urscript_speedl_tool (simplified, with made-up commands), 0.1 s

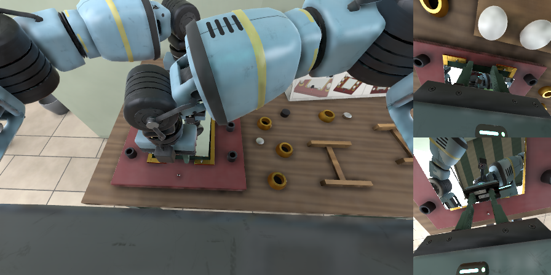R -77 367 165, 0 100 2, 100 0 -6, 40. L -60 364 405, -1 100 -2, 100 1 -7, 40. Base. Camera 1228, 0 85 52, 100 0 0

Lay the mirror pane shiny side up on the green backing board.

right: speedl(in_tool([-0.003, 0.004, 0.010, 0.00, 0.00, 0.00]), a=5)
right: rq_move(162)
left: speedl(in_tool([0.000, 0.000, 0.000, 0.00, 0.00, 0.00]), a=5)
left: rq_move(162)
set_base([0.000, 0.000, 0.00])
